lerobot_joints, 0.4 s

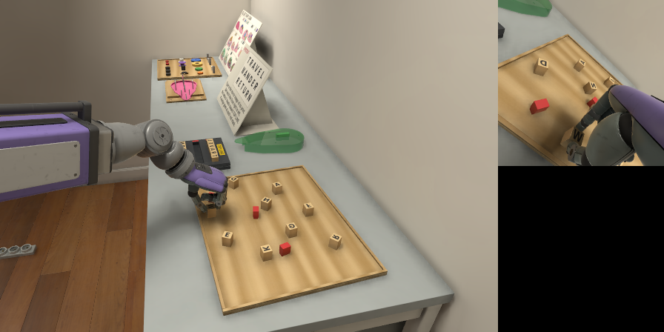R joints -16 75 10 -27 -46 46, 617 112 869, 0 0 -100, 96 -28 0, 1, tips 15 32 121, 16 64 122, 7 33 78, -8 29 71, -17 31 62. Torso joints 696. Base. Camera 329 -473 1385, 47 70 -53, 83 -55 1
{"j1.pos": -15.7, "j2.pos": 75.1, "j3.pos": 9.9, "j4.pos": -26.6, "j5.pos": -45.7, "j6.pos": 45.6, "grip.pos": 1, "thumb_x.pos": 15.1, "thumb_y.pos": 32.3, "thumb_z.pos": 121.4, "index_x.pos": 15.6, "index_y.pos": 63.5, "index_z.pos": 122.3, "middle_x.pos": 6.9, "middle_y.pos": 33.1, "middle_z.pos": 78.4, "ring_x.pos": -8.1, "ring_y.pos": 29.3, "ring_z.pos": 71.2, "little_x.pos": -16.7, "little_y.pos": 30.6, "little_z.pos": 62.3, "t1.pos": 696.3, "forward.pos": 0.0, "left.pos": 0.0, "turn_left.pos": 0.0}

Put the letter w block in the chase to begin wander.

{"j1.pos": -22.9, "j2.pos": 79.7, "j3.pos": 37.8, "j4.pos": -32.1, "j5.pos": -51.6, "j6.pos": 54.7, "grip.pos": 0, "thumb_x.pos": 15.9, "thumb_y.pos": 38.1, "thumb_z.pos": 119.7, "index_x.pos": 16.3, "index_y.pos": 58.3, "index_z.pos": 121.4, "middle_x.pos": 6.8, "middle_y.pos": 32.4, "middle_z.pos": 73.1, "ring_x.pos": -8.0, "ring_y.pos": 28.7, "ring_z.pos": 66.1, "little_x.pos": -15.7, "little_y.pos": 30.6, "little_z.pos": 60.0, "t1.pos": 696.3, "forward.pos": 0.0, "left.pos": 0.0, "turn_left.pos": 0.0}
